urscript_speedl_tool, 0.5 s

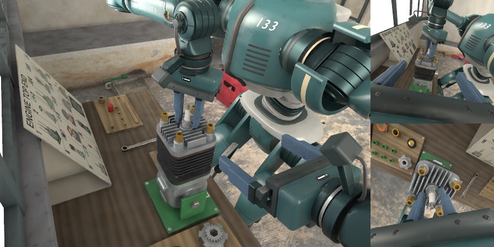R 29 368 471, 0 100 -1, -90 0 43, 31. L 131 293 298, -44 26 86, 89 0 46, 110. Base. Camera 1366, 4 63 78, 100 -6 0

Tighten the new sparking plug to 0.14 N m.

speedl(in_tool([0.000, 0.000, 0.000, 0.01, 0.00, -0.43]), a=5) # right
rq_move(221) # right
speedl(in_tool([0.000, 0.000, 0.000, 0.00, 0.00, 0.00]), a=5) # left
rq_move(1) # left
set_base([0.000, 0.000, 0.000])
